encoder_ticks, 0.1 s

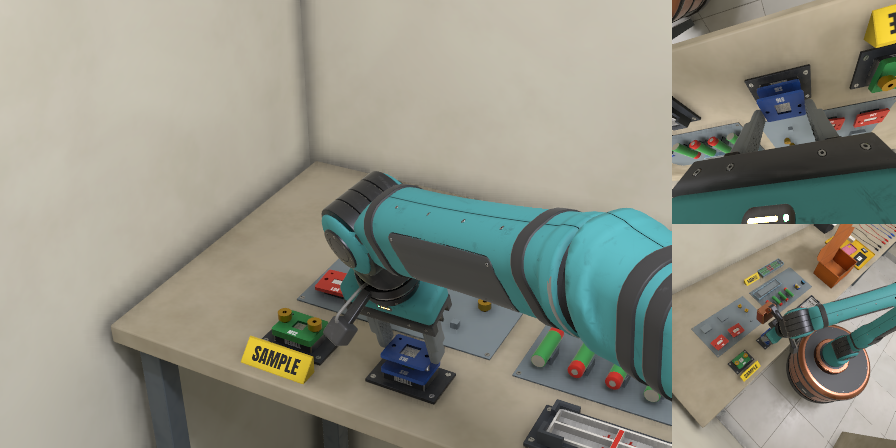R joints -13 -10 120 -21 59 67, 582 47 53, 25 -26 -93, 71 70 0, 57. Camera -350 348 806, 83 -20 -51, -25 -97 -4
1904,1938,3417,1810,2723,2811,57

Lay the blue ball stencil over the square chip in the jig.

1903,1940,3426,1808,2714,2816,45
